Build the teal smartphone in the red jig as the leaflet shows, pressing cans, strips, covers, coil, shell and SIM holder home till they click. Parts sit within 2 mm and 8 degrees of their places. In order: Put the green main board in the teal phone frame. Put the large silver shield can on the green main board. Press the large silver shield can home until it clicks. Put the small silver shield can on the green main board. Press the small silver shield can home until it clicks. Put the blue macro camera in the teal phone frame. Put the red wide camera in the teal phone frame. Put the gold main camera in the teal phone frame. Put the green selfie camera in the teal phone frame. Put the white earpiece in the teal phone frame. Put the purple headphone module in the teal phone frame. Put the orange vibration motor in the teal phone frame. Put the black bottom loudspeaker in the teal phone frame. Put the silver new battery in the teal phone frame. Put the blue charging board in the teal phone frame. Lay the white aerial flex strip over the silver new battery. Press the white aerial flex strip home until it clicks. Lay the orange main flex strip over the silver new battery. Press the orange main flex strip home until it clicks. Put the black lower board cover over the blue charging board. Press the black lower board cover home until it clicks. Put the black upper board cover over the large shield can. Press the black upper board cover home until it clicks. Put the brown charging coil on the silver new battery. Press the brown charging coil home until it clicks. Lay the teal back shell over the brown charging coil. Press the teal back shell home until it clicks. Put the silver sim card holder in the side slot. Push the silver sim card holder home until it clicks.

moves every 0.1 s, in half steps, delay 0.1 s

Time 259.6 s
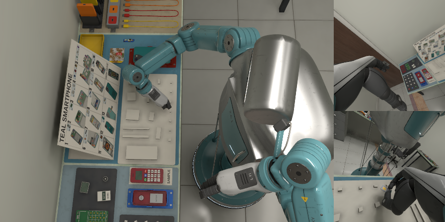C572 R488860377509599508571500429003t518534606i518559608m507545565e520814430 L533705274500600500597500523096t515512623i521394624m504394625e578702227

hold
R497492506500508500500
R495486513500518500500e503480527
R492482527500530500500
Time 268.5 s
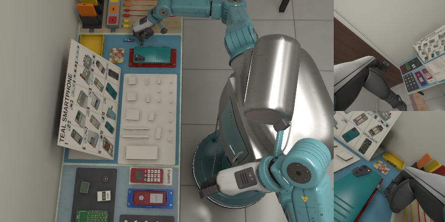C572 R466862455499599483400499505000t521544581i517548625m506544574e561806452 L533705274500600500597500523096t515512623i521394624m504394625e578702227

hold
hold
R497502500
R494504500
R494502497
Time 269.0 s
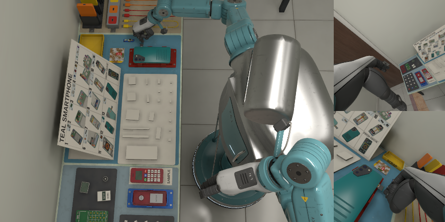C572 R466863455499599483400499505000t521544581i517548624m506544574e560806452 L533705274500600500597500523096t515512623i521394624m504394625e578702227

R498500491
R499500487
R499500484
R501500483
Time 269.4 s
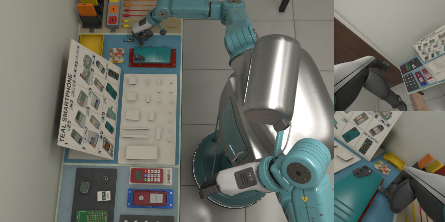C572 R465863453499599483400499505000t521544581i517548625m506544574e560807451 L533705274500600500597500523096t515512623i521394624m504394625e578702227

R501500483
R501500483
R499500482
R500500479
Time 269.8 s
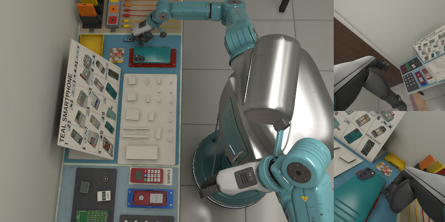C572 R465863450499599483400499505000t521544581i517548625m506544574e561808451 L533705274500600500597500523096t515512623i521394624m504394625e578702227

R500500479
R499500482
R499500484497500500500
hold
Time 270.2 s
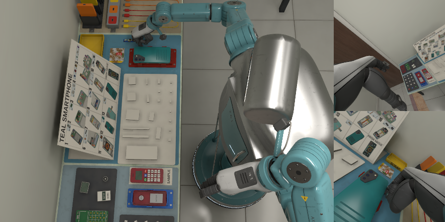C572 R465862448499599484400499505000t521544581i517548625m506544574e561808450 L533705274500600500597500523096t515512623i521394624m504394625e578702227

hold
hold
R499498501
R501494516
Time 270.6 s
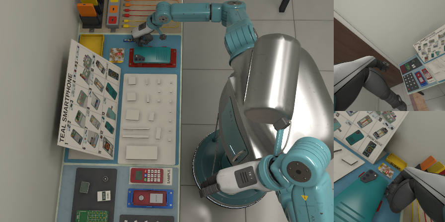C572 R465862448499598483400500505000t521544581i517548625m506544574e561808451 L533705274500600500597500523096t515512623i521394624m504394625e578702227

R505484520
R512470519
R525456515
R536446513
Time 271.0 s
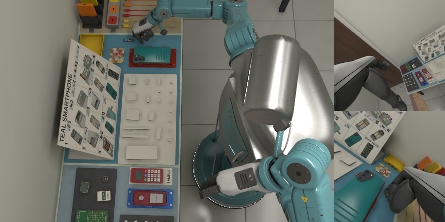C572 R468856452498598482400499505000t521544581i517548625m506544574e564805453 L533705274500600500597500523096t515512623i521394624m504394625e578702227

R548440511
R555438510
R556444508
R549452507
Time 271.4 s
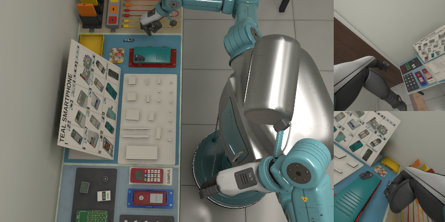C572 R479843454498598483400499505000t521544581i517548625m506544574e575801453 L533705274500600500597500523096t515512623i521394624m504394625e578702227

R541462503
R532470503
R524480503
R517486501
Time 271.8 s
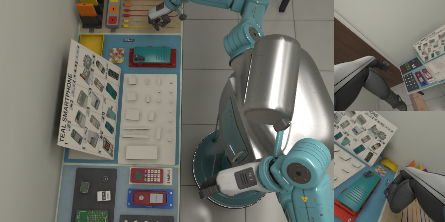C572 R486837455498598483400499505000t521544581i517548625m506544574e581799452 L533705274500600500597500523096t515512623i521394624m504394625e578702227

hold
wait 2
R500500500
Ri500501500
Rt500500507i499509502m500500504
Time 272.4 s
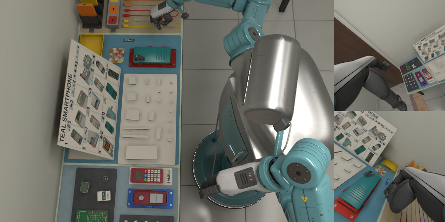C572 R488836455498598483400499505000t521544581i517548624m506544574e582799452 L533705274500600500597500523096t515512623i521394624m504394625e578702227

Rt498492529i499528505m499504522
Rt496468542i499543503m498528543
Rt495449533i502545499m498551543
Rt497455514i502533495m499551525
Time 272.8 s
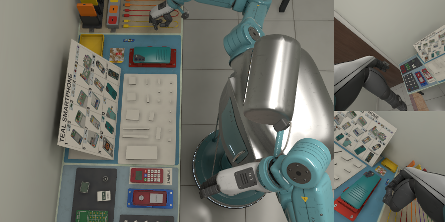C572 R488836455499598483400499505028t518526618i516579629m505558611e582799452 L533705274500600500597500523096t515512623i521394624m504394625e578702227

Rt498473499i502520495m500531508
Rt499489497i503509497m500517500
hold
Rm500505499
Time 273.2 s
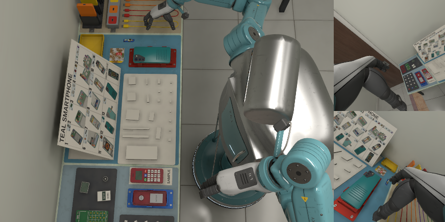C572 R488836455499598483400499505096t515489623i520601626m504603626e582799452 L533705274500600500597500523096t515512623i521394624m504394625e578702227

Rt500499500
hold
hold
hold
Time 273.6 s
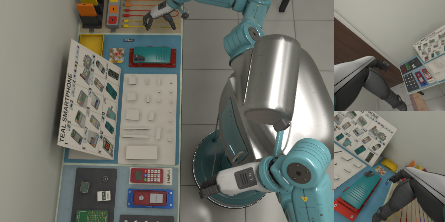C572 R488836455499598483400499505096t515487623i521601626m504606625e582799452 L533705274500600500597500523096t515512623i521394624m504394625e578702227

hold
hold
hold
hold
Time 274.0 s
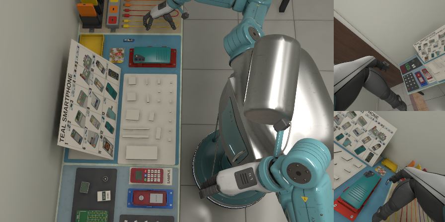C572 R488836455499598483400499505096t515488623i521601626m504606625e582799452 L533705274500600500597500523096t515512623i521394624m504394625e578702227

hold
hold
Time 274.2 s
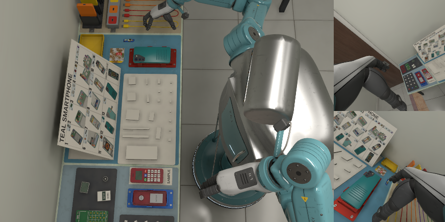C572 R488836455499598483400499505096t515488623i521601626m504606625e582799452 L533705274500600500597500523096t515512623i521394624m504394625e578702227

hold
hold
hold
hold
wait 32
done
